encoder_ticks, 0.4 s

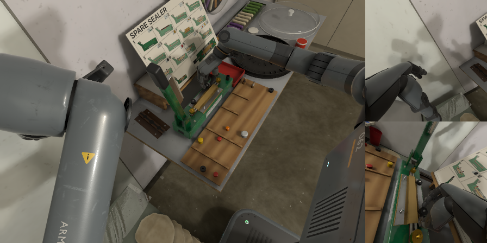R joints 21 50 -10 74 86 -71 -60, 581 -400 932, 1 5 -100, 56 82 5, 14, tips 17 23 123, 25 63 124, 6 44 73, -13 40 65. L joints 65 63 -35 118 65 -97 59, 583 165 1312, 0 0 -100, -100 0 0, 96, tips 17 13 122, 29 -106 123, 6 -107 125, -18 -107 121. Torso joints 782. Base. Camera 265 214 1660, 34 -44 -83, -84 -53 -7
2282,2616,1935,2894,3023,1238,1364,14,17,23,123,25,63,124,6,44,73,-13,40,65,2791,2766,1649,3386,2783,946,2714,96,17,13,122,29,-106,123,6,-107,125,-18,-107,121,782,0,0,2048

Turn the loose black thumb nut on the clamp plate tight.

2285,2614,1934,2891,3022,1240,1363,16,16,25,123,26,71,125,6,44,75,-13,40,67,2791,2767,1649,3384,2783,947,2712,96,17,13,122,29,-106,123,6,-107,125,-18,-107,121,782,0,0,2048
